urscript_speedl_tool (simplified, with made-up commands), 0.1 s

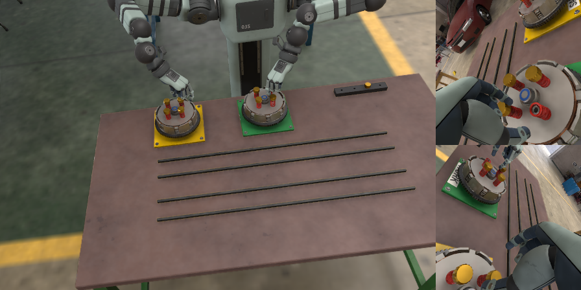R -203 894 949, 0 100 1, 91 0 -42, 35, tips 12 6 105, 12 72 106, 5 36 62, -9 34 55. L 123 928 990, 0 100 0, 67 0 74, 22, tips 12 -17 105, 14 -68 106, 5 -36 62, -8 -34 55. Base. Camera 1052, -7 78 63, 100 9 0

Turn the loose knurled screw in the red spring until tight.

right: speedl(in_tool([0.006, 0.008, -0.003, 0.00, 0.00, 0.00]), a=5)
right: rq_move(143)
right: set_thumb([0.000, 0.000, 0.000])
right: set_index([0.000, 0.000, 0.000])
right: set_middle([0.000, 0.000, 0.000])
right: set_ring([0.000, 0.000, 0.000])
left: speedl(in_tool([-0.091, -0.034, -0.001, 0.00, 0.00, 0.00]), a=5)
left: rq_move(201)
left: set_thumb([0.000, 0.000, 0.000])
left: set_index([0.003, 0.013, -0.001])
left: set_middle([0.000, 0.000, 0.000])
left: set_ring([0.000, 0.000, 0.000])
set_base([0.000, 0.000, 0.00])
